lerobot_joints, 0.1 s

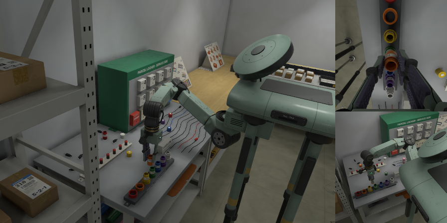R joints 18 111 -73 120 -63 93 16, 485 281 139, -1 -1 -100, 100 0 -1, 25. Torso joints 592. Base. Camera -9 1142 857, 40 -81 -43, -88 -48 8
{"j1.pos": 18.2, "j2.pos": 111.3, "j3.pos": -73.4, "j4.pos": 119.8, "j5.pos": -63.0, "j6.pos": 93.3, "j7.pos": 15.5, "grip.pos": 21, "t1.pos": 592.0, "forward.pos": 0.0, "left.pos": 0.0, "turn_left.pos": 0.0}

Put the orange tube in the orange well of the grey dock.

{"j1.pos": 9.0, "j2.pos": 108.4, "j3.pos": -76.8, "j4.pos": 114.5, "j5.pos": -67.6, "j6.pos": 93.8, "j7.pos": 18.5, "grip.pos": 18, "t1.pos": 592.4, "forward.pos": -0.3, "left.pos": -0.2, "turn_left.pos": 0.0}
